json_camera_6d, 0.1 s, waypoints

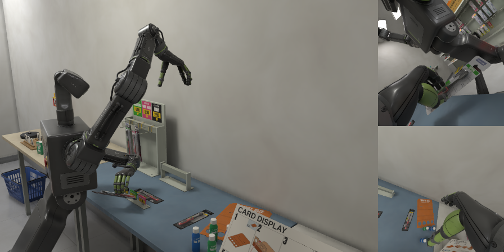R -64 -176 1488, 1 97 26, 89 -12 43, 96, tips 15 -12 123, 21 106 124, 4 106 125, -13 107 122, -28 104 102. L -346 326 1793, -7 91 -40, 22 41 89, 17, tips 15 -31 124, 21 -63 125, 4 -62 125, -13 -58 122, -27 -60 110. Base. Camera 863, -1 -97 -26
{"right": {"position": [-0.064, -0.176, 1.488], "rotation": [-0.448, -0.226, 0.865, 0.894, -0.120, 0.432], "gripper": 0.096, "thumb": [0.015, -0.012, 0.123], "index": [0.021, 0.106, 0.124], "middle": [0.004, 0.106, 0.125], "ring": [-0.013, 0.107, 0.122], "little": [-0.028, 0.104, 0.102]}, "left": {"position": [-0.346, 0.326, 1.793], "rotation": [-0.973, 0.030, 0.230, 0.221, 0.409, 0.885], "gripper": 0.017, "thumb": [0.015, -0.031, 0.124], "index": [0.021, -0.063, 0.125], "middle": [0.004, -0.062, 0.125], "ring": [-0.013, -0.058, 0.122], "little": [-0.027, -0.060, 0.110]}, "base": [0.000, 0.000, 0.000]}

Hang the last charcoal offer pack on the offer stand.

{"right": {"position": [-0.064, -0.176, 1.487], "rotation": [-0.448, -0.226, 0.865, 0.894, -0.121, 0.431], "gripper": 0.096, "thumb": [0.015, -0.012, 0.123], "index": [0.021, 0.106, 0.124], "middle": [0.004, 0.106, 0.125], "ring": [-0.013, 0.107, 0.122], "little": [-0.028, 0.104, 0.102]}, "left": {"position": [-0.347, 0.316, 1.797], "rotation": [-0.994, 0.032, 0.109, 0.110, 0.503, 0.857], "gripper": 0.013, "thumb": [0.014, -0.034, 0.124], "index": [0.021, -0.062, 0.125], "middle": [0.004, -0.061, 0.125], "ring": [-0.012, -0.058, 0.122], "little": [-0.027, -0.060, 0.110]}, "base": [0.000, 0.001, 0.000]}
